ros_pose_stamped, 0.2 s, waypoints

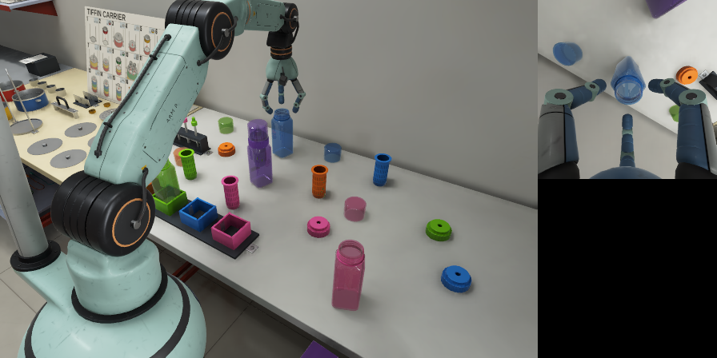R 624 92 169, 0 1 -100, -12 99 1, 68, tips 0 -42 146, 36 21 146, -36 21 146. Base. Camera -244 -507 671, 64 49 -59, 58 -81 -5
pose: {position: {x: 0.6237, y: 0.0923, z: 0.1693}, orientation: {x: 0.061, y: -0.998, z: -0.004, w: 0.002}}
gripper: {position: 0.0679}
thumb: {thumb_x: 0.0000, thumb_y: -0.0420, thumb_z: 0.1463}
index: {index_x: 0.0362, index_y: 0.0210, index_z: 0.1463}
middle: {middle_x: -0.0363, middle_y: 0.0211, middle_z: 0.1463}
base: {forward: 0.0000, left: 0.0000, turn_left: 0.000}

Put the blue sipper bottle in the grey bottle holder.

pose: {position: {x: 0.6241, y: 0.0937, z: 0.1473}, orientation: {x: 0.061, y: -0.998, z: -0.004, w: 0.001}}
thumb: {thumb_x: 0.0000, thumb_y: -0.0415, thumb_z: 0.1463}
index: {index_x: 0.0367, index_y: 0.0212, index_z: 0.1462}
middle: {middle_x: -0.0364, middle_y: 0.0211, middle_z: 0.1462}
